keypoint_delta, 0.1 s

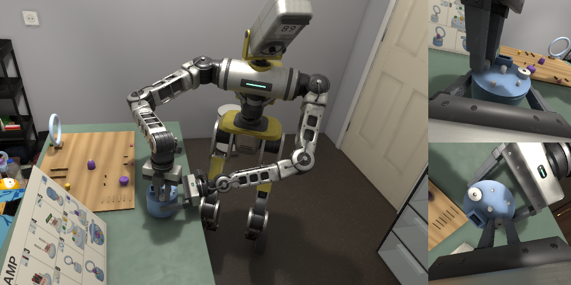R -104 709 723, 0 100 0, 98 0 -22, 22. L -108 749 759, -96 20 -19, -20 1 98, 103. Base. Camera 798, 5 56 83, 100 -9 0

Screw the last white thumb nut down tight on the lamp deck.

R500499500511500513487500484 L500500500501500493498500508 B500500500
